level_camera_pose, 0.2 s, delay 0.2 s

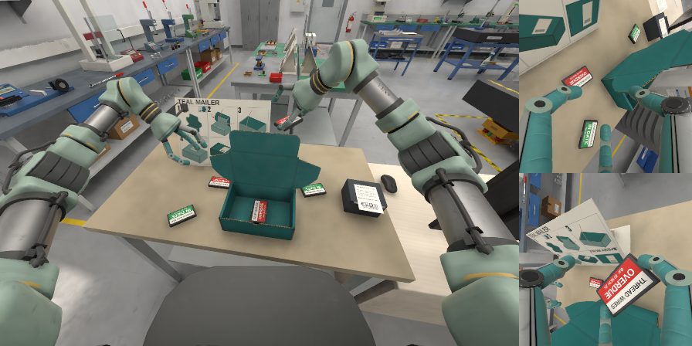R 89 287 576, -46 76 46, 57 65 -50, 102, tips 0 -57 146, 52 30 146, -53 30 146. L -222 379 482, 64 76 -11, 75 -64 -13, 78, tips 0 47 147, 40 -23 147, -41 -23 147. Base. Head 0 45. Camera 579, 0 71 70, 100 0 0
R522572394454576546557565450102t500500500i500500500m500500500 L444595371564576489575436487078t500500500i500500500m500500500 B500500500 E500500

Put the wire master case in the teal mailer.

R515552371448576539565565461087i452493490m548492491 L459618376563577490576436487078
